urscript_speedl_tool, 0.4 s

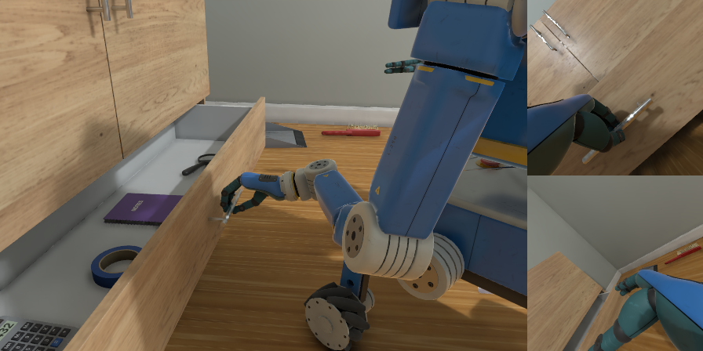R 376 187 1167, -99 6 -14, -13 11 99, 96, tips 15 -12 123, 21 106 124, 4 106 125. L -70 453 836, -58 81 10, 80 59 -14, 2, tips 17 -45 123, 21 -62 126, 4 -62 126. Base. Camera 519, 0 40 92, 100 1 0

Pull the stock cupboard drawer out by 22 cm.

speedl(in_tool([0.000, 0.000, 0.000, 0.00, 0.00, 0.00]), a=5) # right
rq_move(0) # right
set_thumb([0.000, 0.000, 0.000]) # right
set_index([0.000, 0.000, 0.000]) # right
set_middle([0.000, 0.000, 0.000]) # right
speedl(in_tool([-0.002, -0.006, 0.005, 0.00, 0.00, 0.00]), a=5) # left
rq_move(229) # left
set_thumb([-0.004, 0.066, 0.029]) # left
set_index([0.003, -0.063, 0.021]) # left
set_middle([0.000, -0.037, 0.014]) # left
set_base([0.000, 0.000, 0.000])
